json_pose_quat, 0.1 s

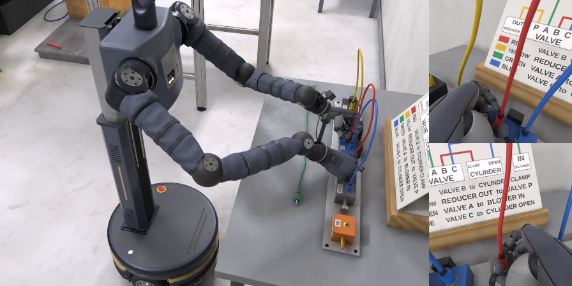R 750 -68 62, 35 60 -72, 88 -47 5, 2, tips 20 36 105, 18 60 108, 6 46 62, -10 44 56, -22 42 50. L 748 58 71, 52 -48 -70, -70 -72 -2, 11, tips 17 -28 106, 17 -66 108, 6 -44 74, -10 -41 66, -22 -39 60. Base. Camera 596 -1118 1057, -21 71 -68, 96 27 -1
{"right": {"position": [0.750, -0.068, 0.062], "rotation": [0.175, -0.790, -0.486, -0.331], "gripper": 0.002, "thumb": [0.020, 0.036, 0.105], "index": [0.018, 0.060, 0.108], "middle": [0.006, 0.046, 0.062], "ring": [-0.010, 0.044, 0.056], "little": [-0.022, 0.042, 0.050]}, "left": {"position": [0.748, 0.058, 0.071], "rotation": [0.137, 0.855, -0.349, 0.359], "gripper": 0.011, "thumb": [0.017, -0.028, 0.106], "index": [0.017, -0.066, 0.108], "middle": [0.006, -0.044, 0.074], "ring": [-0.010, -0.041, 0.066], "little": [-0.022, -0.039, 0.060]}, "base": [0.000, 0.000, 0.000]}

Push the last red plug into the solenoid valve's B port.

{"right": {"position": [0.749, -0.069, 0.062], "rotation": [0.176, -0.790, -0.486, -0.331], "gripper": 0.000, "thumb": [0.020, 0.050, 0.096], "index": [0.022, 0.043, 0.097], "middle": [0.007, 0.046, 0.062], "ring": [-0.010, 0.044, 0.055], "little": [-0.022, 0.043, 0.050]}, "left": {"gripper": 0.004, "thumb": [0.017, -0.033, 0.106], "index": [0.018, -0.061, 0.108]}}
